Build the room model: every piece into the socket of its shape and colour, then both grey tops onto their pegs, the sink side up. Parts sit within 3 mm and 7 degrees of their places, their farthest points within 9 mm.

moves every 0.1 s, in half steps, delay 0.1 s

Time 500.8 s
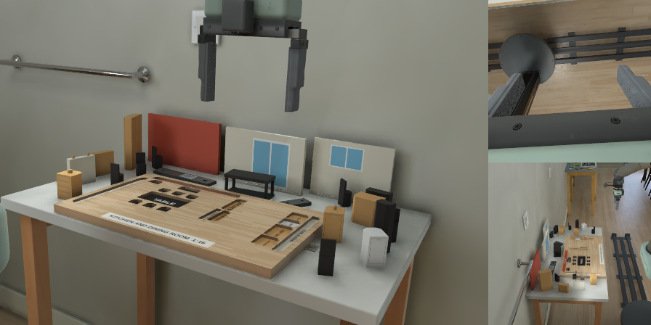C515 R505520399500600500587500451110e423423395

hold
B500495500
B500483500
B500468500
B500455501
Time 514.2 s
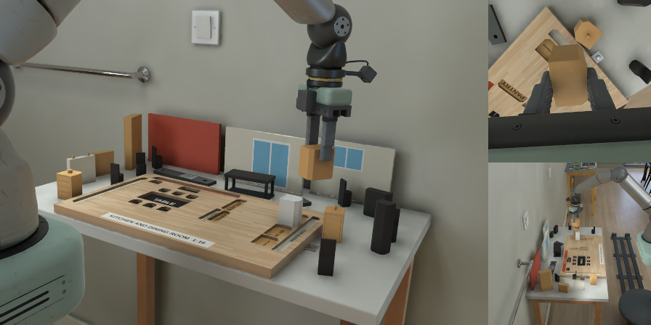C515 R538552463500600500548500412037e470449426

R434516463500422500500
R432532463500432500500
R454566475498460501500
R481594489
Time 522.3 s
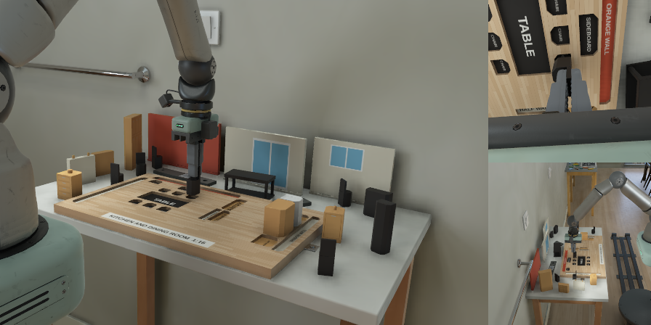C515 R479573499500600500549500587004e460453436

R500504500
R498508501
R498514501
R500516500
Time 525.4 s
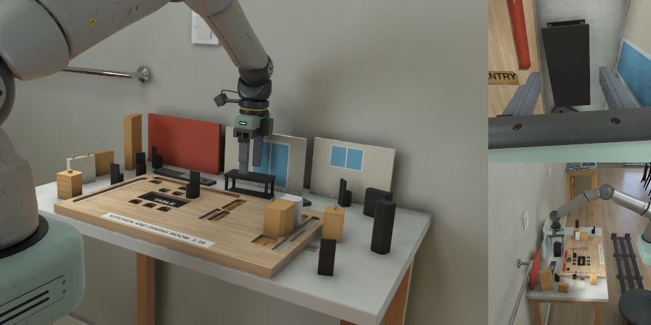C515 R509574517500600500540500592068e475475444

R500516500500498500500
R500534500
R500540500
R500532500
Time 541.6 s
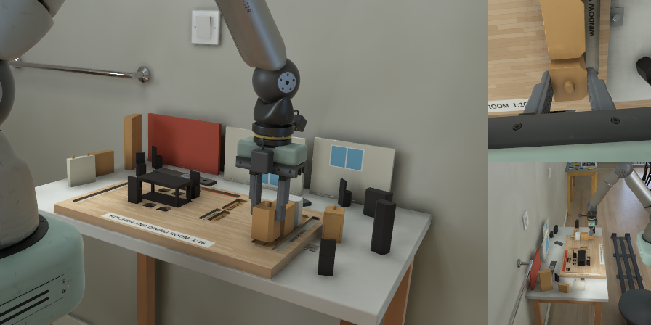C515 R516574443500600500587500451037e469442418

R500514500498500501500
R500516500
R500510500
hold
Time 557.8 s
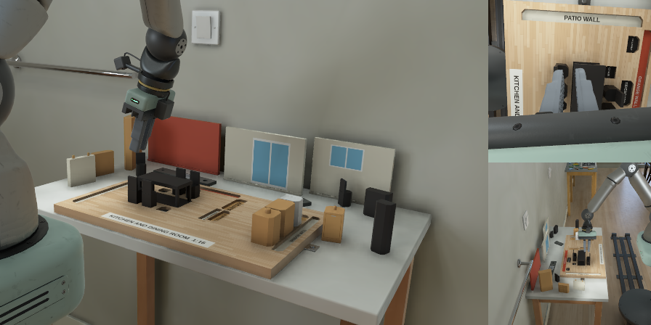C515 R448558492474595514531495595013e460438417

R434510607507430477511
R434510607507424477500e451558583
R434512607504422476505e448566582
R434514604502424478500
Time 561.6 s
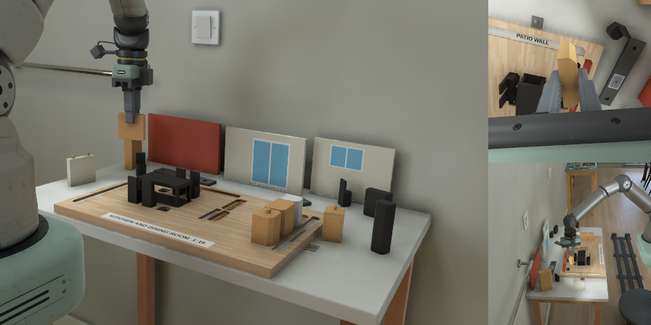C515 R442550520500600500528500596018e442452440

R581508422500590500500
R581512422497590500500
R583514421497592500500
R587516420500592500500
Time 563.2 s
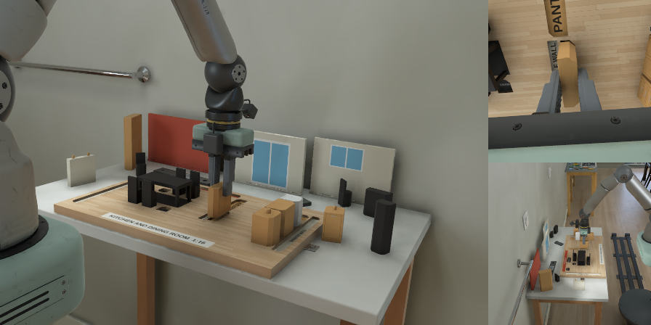C515 R495574470500600500587500451018e456445428

hold
R498502501
R498506501
R500514500
R500516500
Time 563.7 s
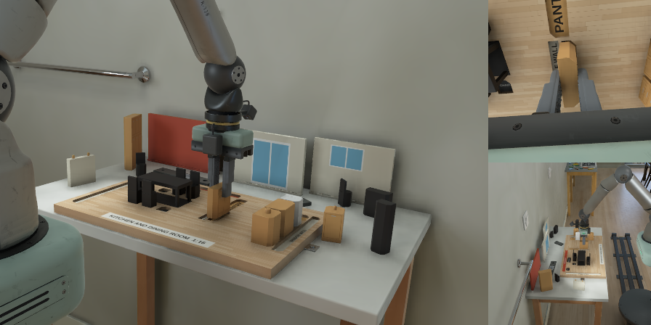C515 R494575470500600500587500451018e456445429

R500510500
hold
hold
R500500500500500500510
R500500500500500500509
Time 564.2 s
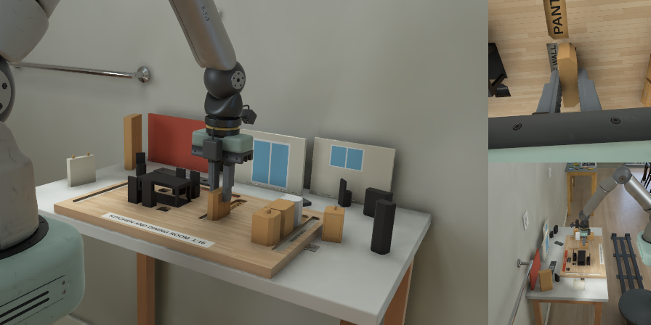C515 R494576470500600500587500451018e457446430

hold
hold
hold
hold
R500470500500494500500
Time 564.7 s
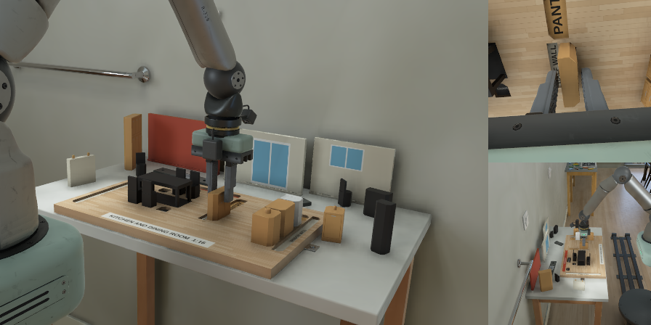C515 R494576470500600500587500451027e457446430

R507440499500482500500
R535440492500456500500e509476467
R568460486498428501504e539490469
R586480482498416501500e560504472
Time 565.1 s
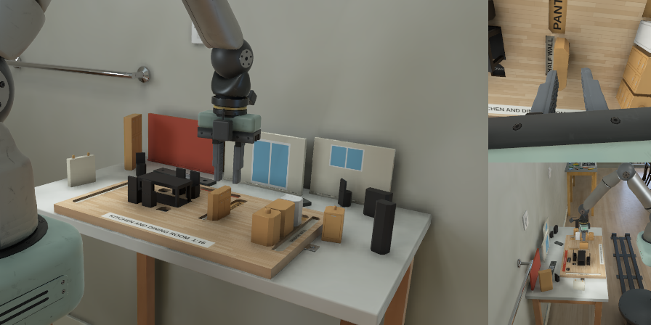C515 R500566469500600500597500474027e456442425

R586496482501414502509e565514476
R583506485501414502500
R582508483500412500508
R582508483502412499500
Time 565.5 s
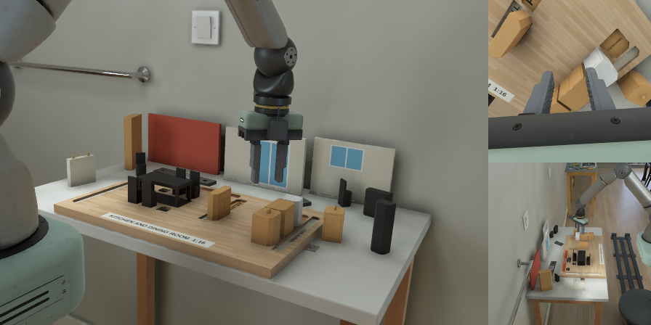C515 R519565465499600499592501539046e471444419

R583510482502414499509
R592512480500414500500
R596514479500418500500
R580516482500442500500
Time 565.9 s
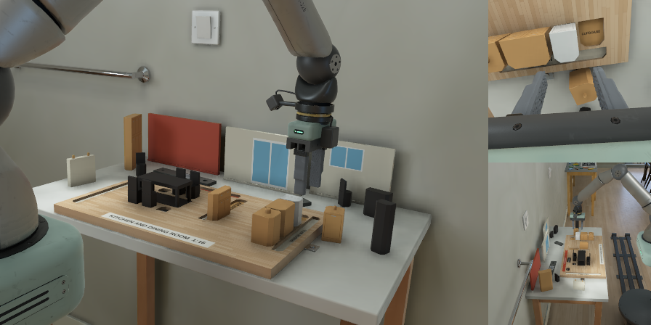C515 R538567461500600499548501588054e486451413

R557516488500468500500
R529510495502486499500
hold
hold
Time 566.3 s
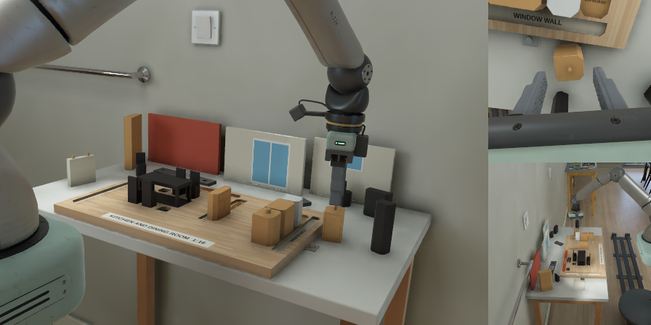C515 R549570459500600500527500596054e495458410

R498500501500500500500
R500504500
R498522501
R497540503500502500500
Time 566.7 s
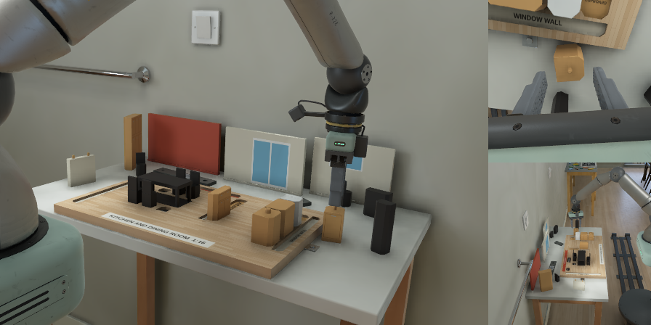C515 R549571459500600500527500596054e495458410

R498544501
R500538500
R500522500
hold
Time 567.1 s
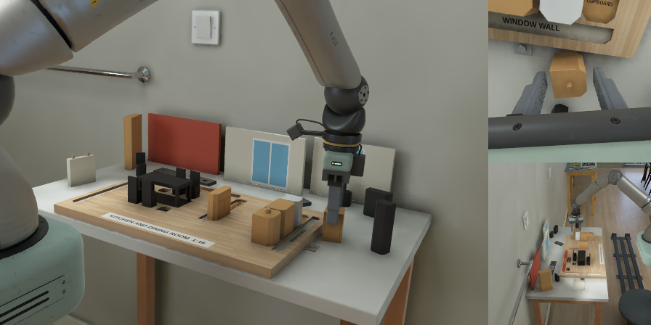C515 R548580459500600500528500596054e497463412

hold
R500500500500500500472
hold
hold
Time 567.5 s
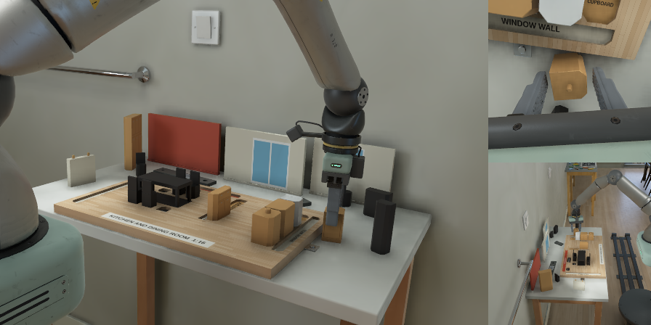C515 R548580459500600500528500596039e498463412

hold
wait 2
R500472500
R497440503500502500500
R489416512500512500500
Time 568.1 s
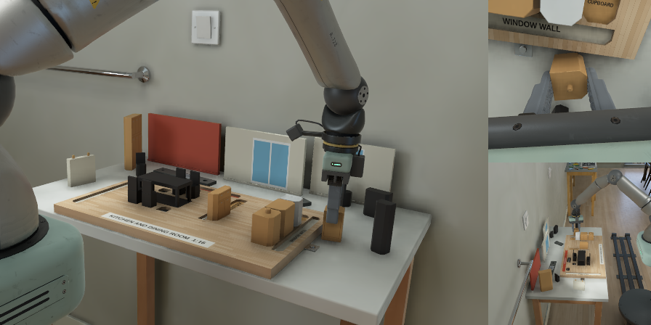C515 R548578459500600500528500596037e497462411

R481414521500526500500
R479434522500550500500
R481460521500574500500
R482476519498584501500
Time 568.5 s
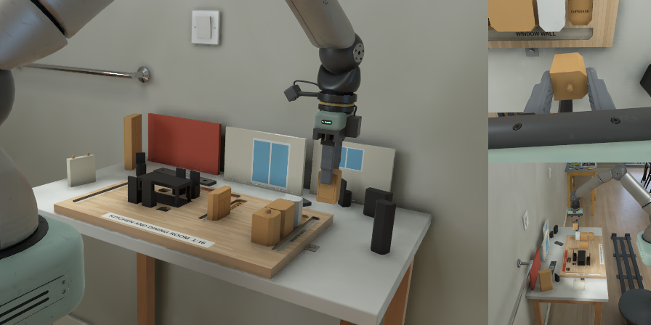C515 R545561463500600500548500588037e489453411

R482480519500584500500
R482482519500584500500e465492530
R481486518500586500500
R481488521500586500500
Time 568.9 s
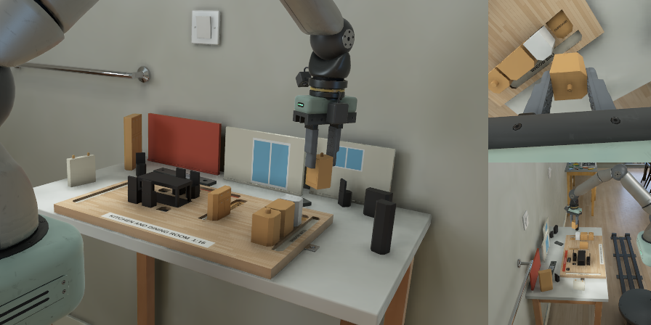C515 R541556467500600500591500541037e482450417

R479492522500584500500
R478502523500584500500
R478518523500580500500
R483556517500554500500
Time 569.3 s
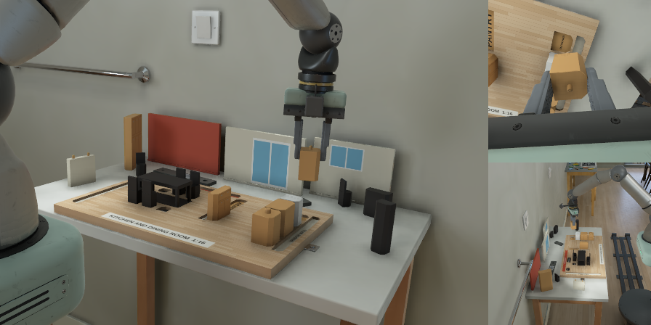C515 R536555472500600500597500476037e475450423

R492588509500526500500
R497584503
R497560500500502500500
R499530498
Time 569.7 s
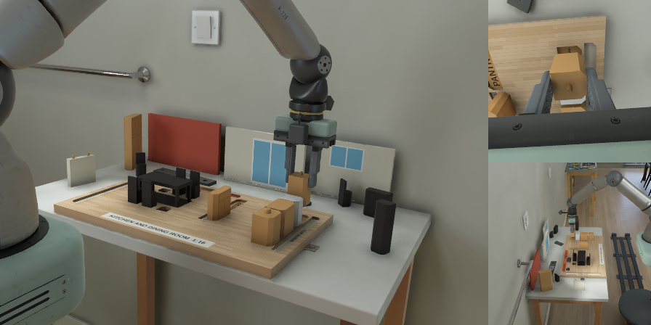C515 R534570474500600500588500452037e477457429

R500510500
hold
hold
R501502502
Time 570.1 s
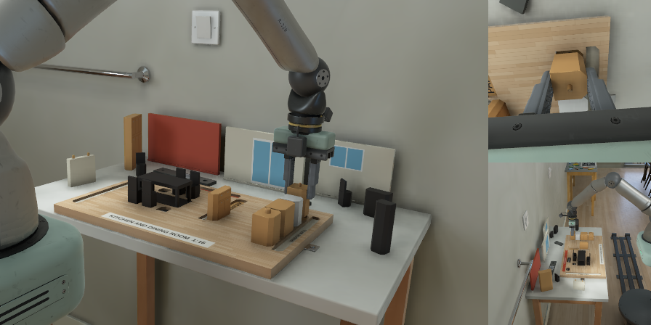C515 R533574474500600500587500451037e478459430

R503506500
R501514502
R500516500
R500512500
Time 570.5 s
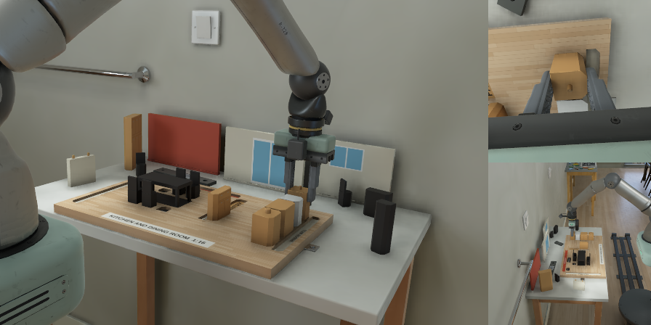C515 R534576474500600500587500451037e478460431

hold
hold
R500500500500500500510
R500500500500500500509
hold
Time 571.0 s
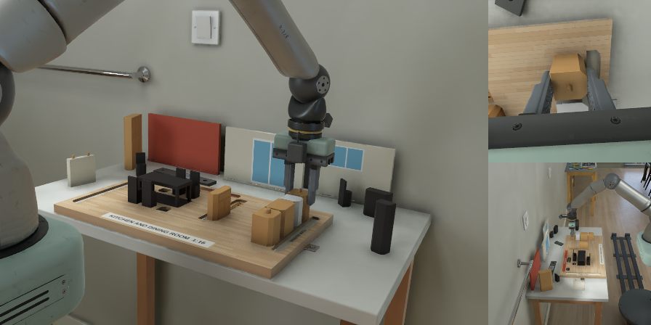C515 R534577474500600500587500451038e479461431

hold
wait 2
R500470500
R505442496500498500500
R527430476500484500500
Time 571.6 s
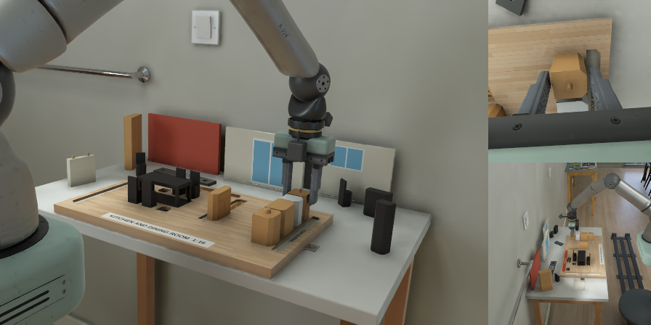C515 R534575474500600500587500451046e478460431

R555438456500464500496
R567460446500442500500
R566486445500424500496
R564498449500416500500
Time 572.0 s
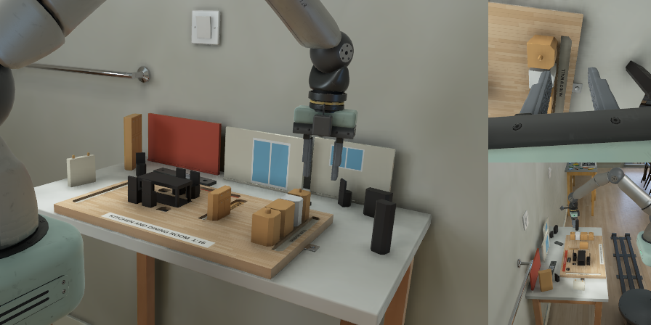C515 R544562466500600500597500476042e482454422

R562500450500416500500
R563502447500416500500e544516462
R564504446500420500500
R556506455500442500500
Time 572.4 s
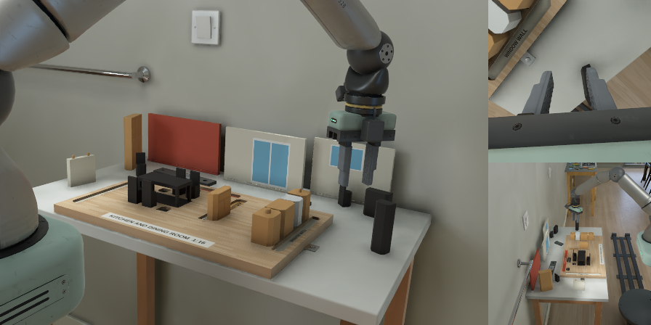C515 R558562455500600500592500540039e493457412

R542510466500466500500
R522506482500484500500
hold
R500500500
